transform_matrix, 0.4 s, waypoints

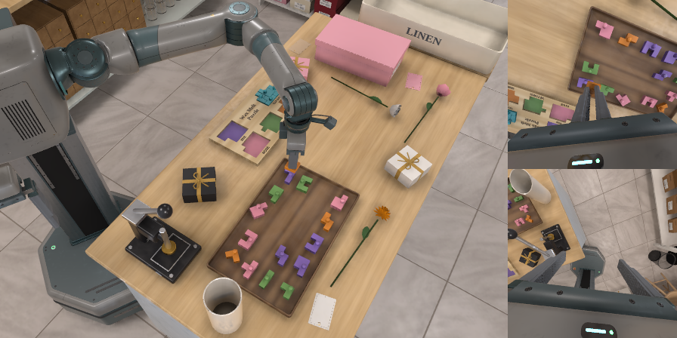R 520 2 402, 0 0 -100, 0 -100 0, 128. L 442 672 127, 0 1 -100, 86 -51 0, 12. Base. Camera 1048 244 1142, -51 26 -82, 45 89 0
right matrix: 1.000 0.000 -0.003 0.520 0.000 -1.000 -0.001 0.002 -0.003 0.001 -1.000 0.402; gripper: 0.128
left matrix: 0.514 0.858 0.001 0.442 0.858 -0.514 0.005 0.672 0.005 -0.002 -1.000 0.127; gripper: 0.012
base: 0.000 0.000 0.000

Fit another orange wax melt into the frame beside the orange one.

right matrix: 1.000 0.001 -0.001 0.520 0.001 -1.000 0.000 0.001 -0.001 0.000 -1.000 0.402
left matrix: 0.538 0.843 -0.002 0.292 0.843 -0.538 -0.002 0.744 -0.003 -0.001 -1.000 0.130; gripper: 0.008
